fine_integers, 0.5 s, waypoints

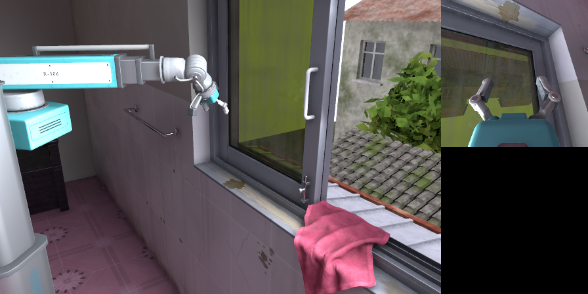R 296 -576 1235, 55 -19 -81, 33 95 0, 70. Camera -899 -886 1555, 91 23 -34, 24 -97 -1
29580,-57616,123548,4194,24890,-1298,6980

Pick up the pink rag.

17380,-73137,126278,6478,22355,-2860,7000
